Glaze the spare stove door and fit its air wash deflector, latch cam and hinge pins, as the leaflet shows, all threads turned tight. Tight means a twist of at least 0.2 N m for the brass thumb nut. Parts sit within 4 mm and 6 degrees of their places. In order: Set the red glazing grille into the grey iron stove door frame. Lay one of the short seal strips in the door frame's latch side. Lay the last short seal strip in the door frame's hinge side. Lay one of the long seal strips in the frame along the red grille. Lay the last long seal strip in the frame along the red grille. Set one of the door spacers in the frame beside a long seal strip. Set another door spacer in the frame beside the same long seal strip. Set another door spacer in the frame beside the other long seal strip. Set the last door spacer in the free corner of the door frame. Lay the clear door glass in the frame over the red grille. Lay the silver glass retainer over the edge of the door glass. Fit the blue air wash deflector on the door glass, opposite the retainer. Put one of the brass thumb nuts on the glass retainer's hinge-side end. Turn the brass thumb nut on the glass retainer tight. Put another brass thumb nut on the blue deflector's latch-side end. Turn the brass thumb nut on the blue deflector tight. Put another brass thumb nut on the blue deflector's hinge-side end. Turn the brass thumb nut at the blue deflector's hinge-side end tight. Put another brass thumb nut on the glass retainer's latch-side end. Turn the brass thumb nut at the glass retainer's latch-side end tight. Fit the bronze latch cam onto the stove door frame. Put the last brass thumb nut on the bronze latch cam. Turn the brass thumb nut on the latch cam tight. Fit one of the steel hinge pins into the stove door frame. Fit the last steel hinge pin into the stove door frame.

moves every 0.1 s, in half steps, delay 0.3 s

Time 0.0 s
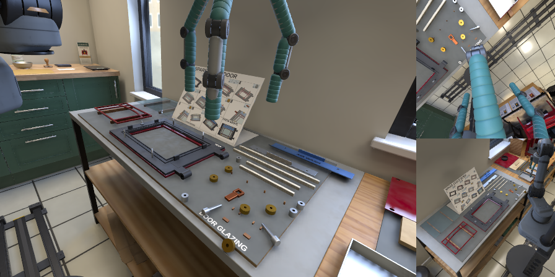C525 R508517318500600500571500430128e455425335

hold
R500504500
R500518500e500518500
R500534500e500536500
R500548500e500546500
R500554500e502546500
R500552500e502544500
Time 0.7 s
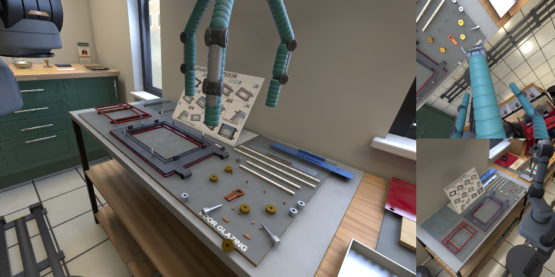C525 R508521318500600500571500430128e455429335

R500542500e500542500
R500540500e500542500
R500538500e498542500
R500530500e496540500
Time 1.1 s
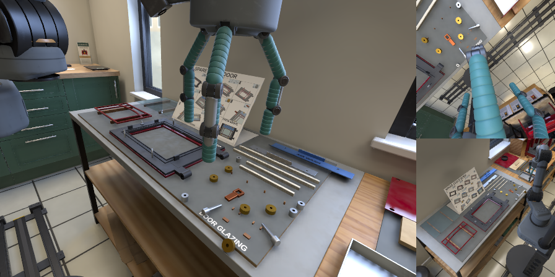C525 R508532318500600500571500430128e456439335

Re496522500
hold
R500500500
hold
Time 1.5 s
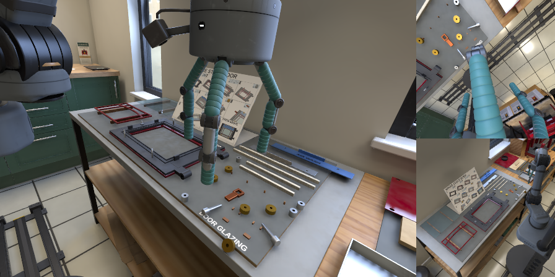C525 R508538318500600500571500430128e455446335

hold
R492504517500498500460
R484506536500496500460
R472512561500496500460
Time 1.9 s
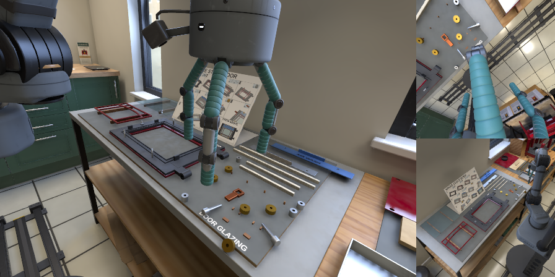C525 R508538318500600500571500430128e455446335

R462516580500494500460
R457518589500492500460
R455518593500492500460
R456518595500492502460
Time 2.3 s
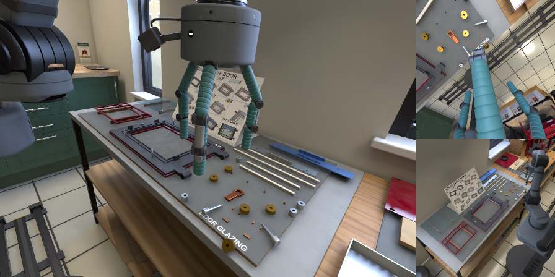C525 R502541330500600500574500432108e450443342

R454518597500492502460
R456518595500492500460
R454518595500492500460
R454518595500492502466
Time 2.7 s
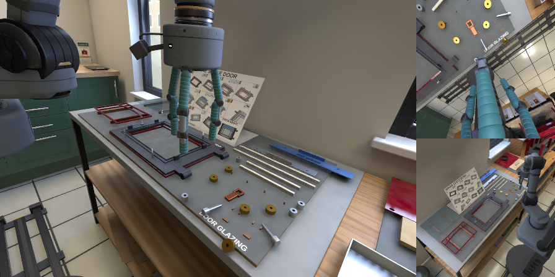C525 R492545350500600500578500437072e442441354

R456518595502492502500
R456520597502492500500
R454520597500492500500
R454518595500492502500
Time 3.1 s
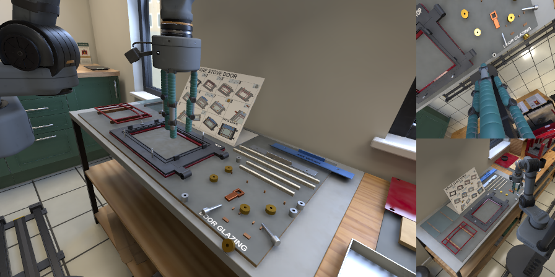C525 R482549370500600500581500442035e436440364

R456518595502492502500
R456520595502492500500
R454520595502492500500
R454518595502492500500
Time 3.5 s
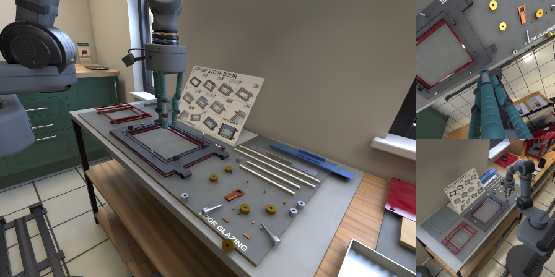C525 R474552388500600499584500446029e432440373

R456518595502492500500
R456518595500490500500
R454518595500490500500
R454518595502492500500
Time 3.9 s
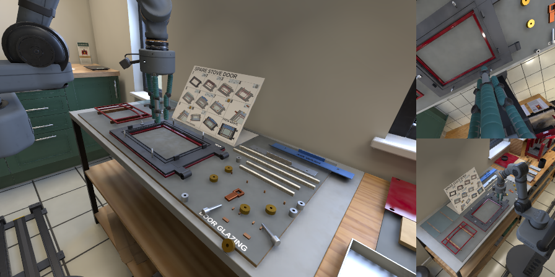C525 R462557411500600500587500451029e428442387

R456520595502492500500
R456520595502492500500
R454520595502492500500
R454518595502492500500
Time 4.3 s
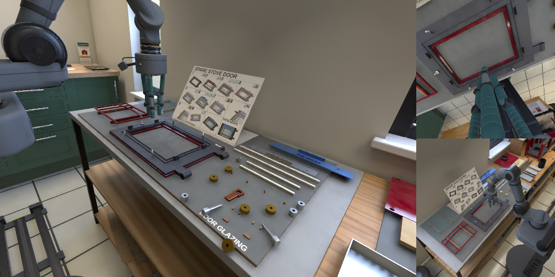C525 R452561432500600499590499457029e425446401

R454518595502492500500
R456518595504492502500
R456518595504492502500
R456518595502492500500
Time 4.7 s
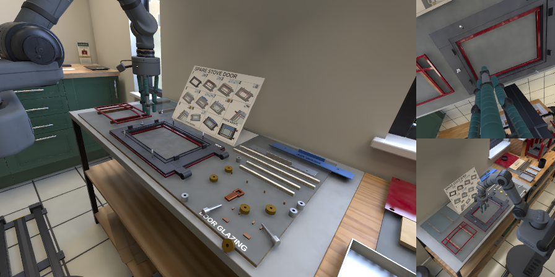C525 R442565452500600499593499463029e420452415

R456520595502492500500
R456520595502492500500
R457518593502492500500
R457518591502492500500
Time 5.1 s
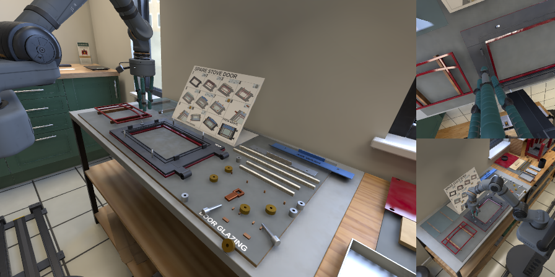C525 R432569472500600499595500468029e415461429

R460518584504492500500
R471514565504494500500
R482508542
R492502521502498500500
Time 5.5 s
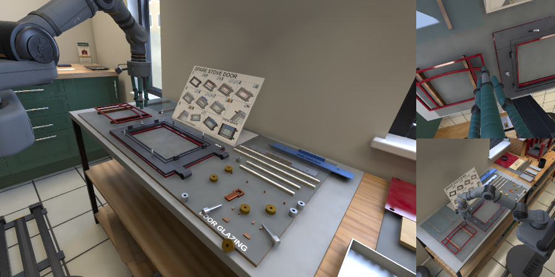C525 R422573491500600499597500474029e410475441

R499500508
hold
hold
hold
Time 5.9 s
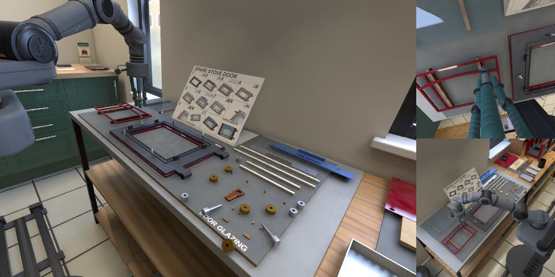C525 R420574497500600499597500475029e408480444

hold
B500504500
B500516500
B500532500
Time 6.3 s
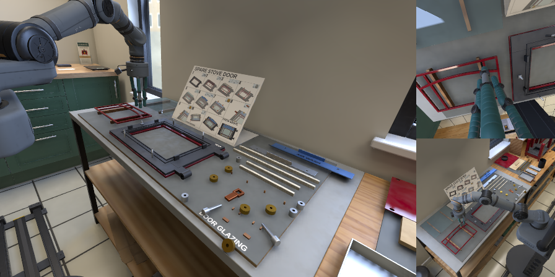C525 R420574497500600500597500475029e408480444

B500545500
B500548501
B500542501
B500528500
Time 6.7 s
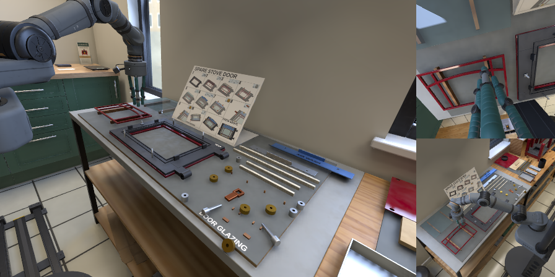C525 R414574503499600500597501475029e404480448

hold
hold
hold
hold
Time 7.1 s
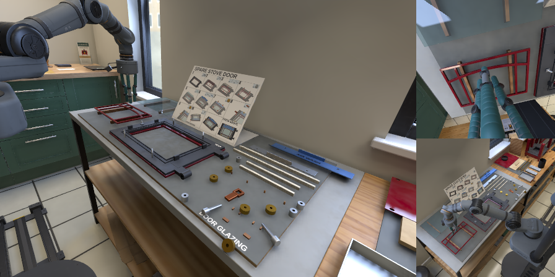C525 R401575515500600499597500476029e390480461

hold
hold
hold
R500502500
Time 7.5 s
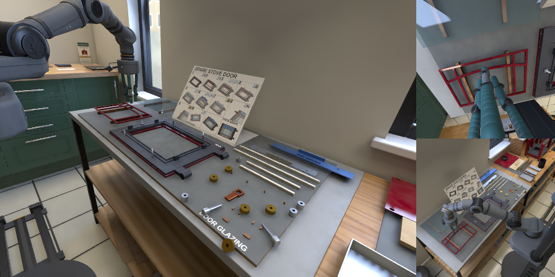C525 R403574514500600500597500476029e391480461

R500514500
R500528500
R500530500
R502524500
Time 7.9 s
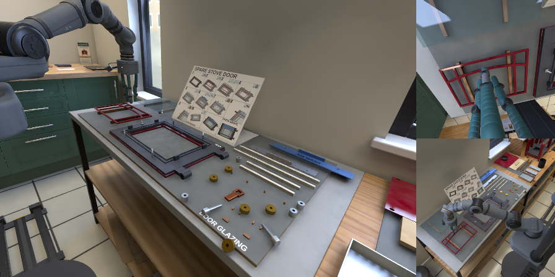C525 R402575514500600500597500476029e391480461

R502514500
R500508500
R500504500
hold
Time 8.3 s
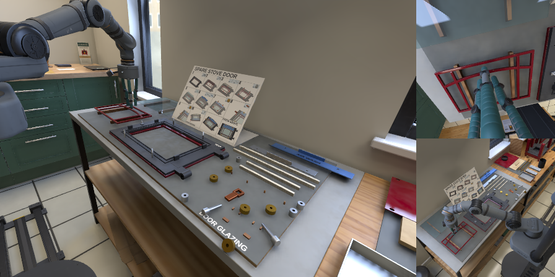C525 R403581514500600500597500476029e391483462

hold
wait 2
R500516498
R498532496500498500500
R498538496
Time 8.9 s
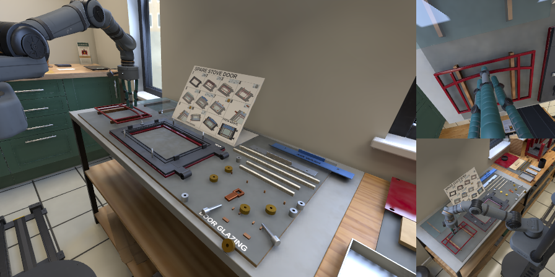C525 R403581514500600500597500476029e391483462

R500532500
R498534498498500500472
hold
hold
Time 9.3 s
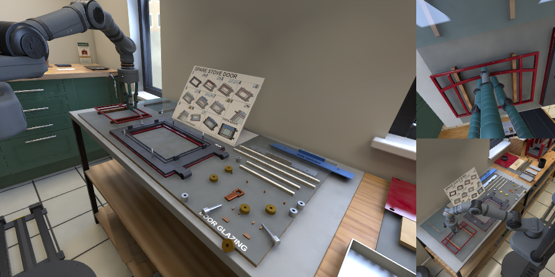C525 R403585514501600501597500476028e391485463

R498534498498500502500
R500534500
hold
hold
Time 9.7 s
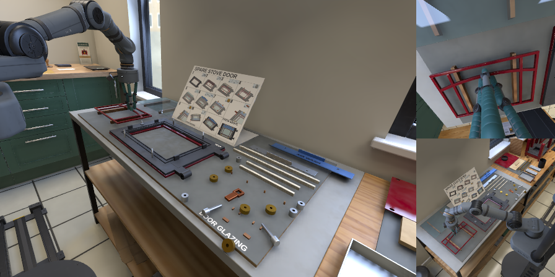C525 R402585513501600501597500476011e391485463

hold
hold
hold
hold
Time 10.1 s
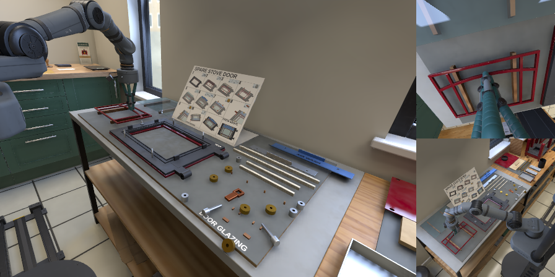C525 R402585513500600501597500476002e391485463

hold
R503506506
hold
hold
hold
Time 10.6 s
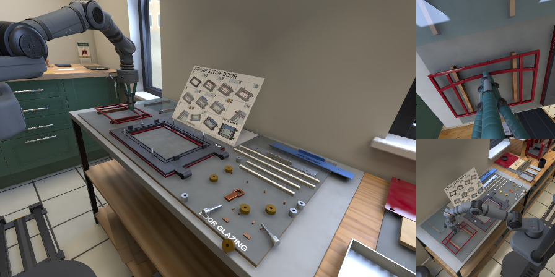C525 R402585513500600500597500476002e391485463

R500500500500500500500
hold
hold
hold
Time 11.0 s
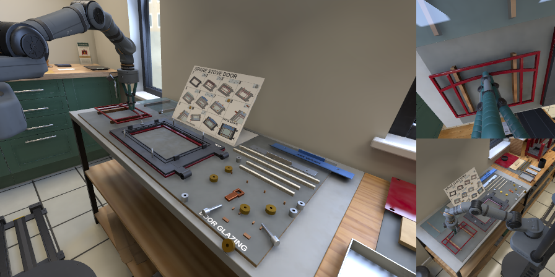C525 R402585514500600500597500476002e391485463

hold
hold
R500500502500500500526
hold
hold
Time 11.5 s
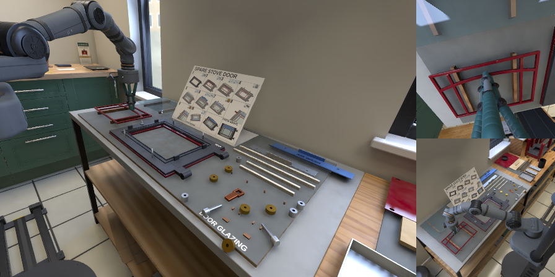C525 R402585514500600500597500476002e392485463

R500502498
hold
hold
hold
